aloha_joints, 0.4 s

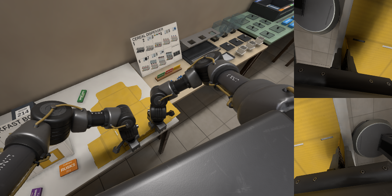R joints 65 27 -116 96 -55 -26 55, 400 -209 26, 0 0 -100, -98 -20 0, 10. L joints 64 -13 -121 74 -60 -18 100, 368 -49 26, 0 0 -100, 98 20 0, 10. Torso joints 896. Base. Camera 117 -29 801, 53 -23 -81, -40 -92 0
[1.124, -0.220, -2.109, 1.289, -1.043, -0.308, 1.751, 0.09, 1.130, 0.467, -2.019, 1.668, -0.952, -0.453, 0.951, 0.09, 0.896, 0.000, 0.000, 0.000]

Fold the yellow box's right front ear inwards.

[1.122, -0.227, -2.109, 1.280, -1.043, -0.304, 1.751, 0.31, 1.129, 0.462, -2.019, 1.670, -0.954, -0.456, 0.958, 0.31, 0.896, 0.000, 0.000, 0.000]
